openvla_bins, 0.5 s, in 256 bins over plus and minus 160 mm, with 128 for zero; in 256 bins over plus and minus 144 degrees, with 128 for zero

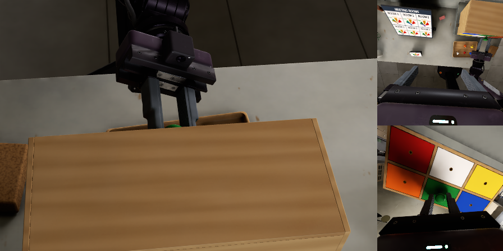R -18 6 679, 11 79 -60, 87 21 44, 31. L 247 -253 546, -4 61 79, -99 7 -10, 110. Camera 754, 4 -61 -79

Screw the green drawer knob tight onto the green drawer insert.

128 128 128 122 85 160 72 128 128 128 128 128 128 255
